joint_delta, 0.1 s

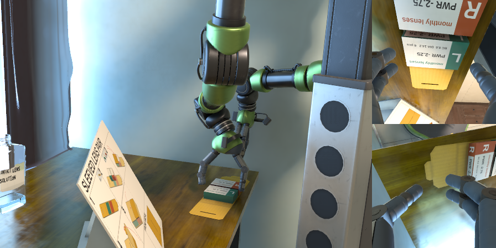R joints -4 -10 91 -17 -74 -110, 374 -186 832, -17 33 -93, -42 82 38, 31, tips 0 -24 146, 12 24 147, -12 24 147. L joints -40 5 64 31 -100 71, 276 4 797, -14 26 -95, -89 -46 0, 101, tips 0 60 145, 12 -59 147, -12 -58 147. Torso joints 795. Base. Camera -575 942 1272, 71 -66 -23, -67 -74 4

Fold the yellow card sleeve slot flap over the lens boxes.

Rt500500500i500500500m500500499 L501478584507446533501t500500500i500500500m500500500 B500500500
